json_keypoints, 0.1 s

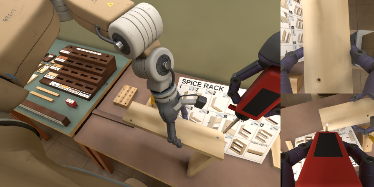R 344 -65 425, -1 1 -100, 11 99 1, 34, tips 0 -26 145, 0 25 146. L 314 33 266, 6 -46 -89, -99 -14 0, 72, tips 0 45 145, 0 -44 146. Base. Camera 86 42 643, 57 35 -74, 52 -86 0
{"right": {"points": [346.2, -65.9, 544.9, 341.3, -91.8, 424.7, 347.5, -37.7, 425.2], "thumb": [0.0, -26.3, 144.5], "index": [0.0, 24.7, 145.6]}, "left": {"points": [306.4, 88.4, 371.7, 268.3, 26.8, 265.5, 359.7, 39.4, 265.5], "thumb": [0.0, 44.5, 145.4], "index": [0.0, -44.4, 146.3]}, "base": [0.0, 0.0, 0.000]}

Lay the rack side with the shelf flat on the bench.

{"right": {"points": [349.7, -69.3, 547.1, 346.8, -87.7, 426.9, 351.3, -48.5, 427.3], "thumb": [0.0, 13.3, 124.4], "index": [0.0, -27.1, 110.7]}, "left": {"points": [306.1, 90.7, 371.3, 275.2, 30.8, 264.6, 352.2, 41.3, 264.7], "thumb": [0.0, 0.4, 132.0], "index": [0.0, 18.3, 117.4]}, "base": [0.0, -0.1, -0.001]}
